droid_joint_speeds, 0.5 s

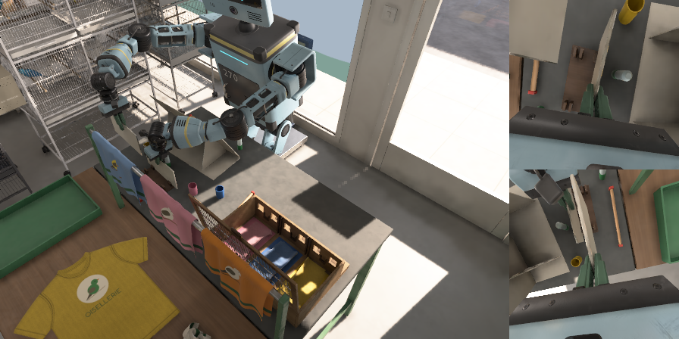R joints 112 30 -109 65 117 -73 -58, 594 -204 242, 1 26 -97, 100 -4 0, 4. L joints 87 2 -89 54 89 -69 -42, 547 -52 105, -1 -29 -96, -100 3 0, 4. Torso joints 498. Base. Camera 1084 1056 1242, -50 -48 -72, -70 72 0

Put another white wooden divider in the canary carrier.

[0.00, 0.00, 0.00, 0.00, 0.00, 0.00, 0.00, 1.00, 0.14, 0.15, 0.10, 0.27, 0.03, -0.17, 0.13, 1.00, 0.000, 0.000, 0.000, 0.000]
